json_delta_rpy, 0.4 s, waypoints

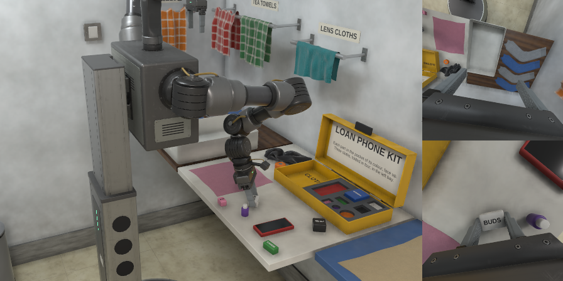R 358 -151 799, 24 -19 -95, -64 -77 0, 49. L 398 455 1318, 0 0 -100, 0 100 0, 110. Base. Camera -403 -1389 1648, 39 83 -39, 90 -43 1

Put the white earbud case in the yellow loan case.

{"right": {"position": {"x": 0.0, "y": 0.0, "z": 30.0}, "rotation": {"roll": 0.5, "pitch": 0.8, "yaw": 0.0}, "grip": 0.39}, "left": {"position": {"x": -0.3, "y": 0.5, "z": -0.1}}}
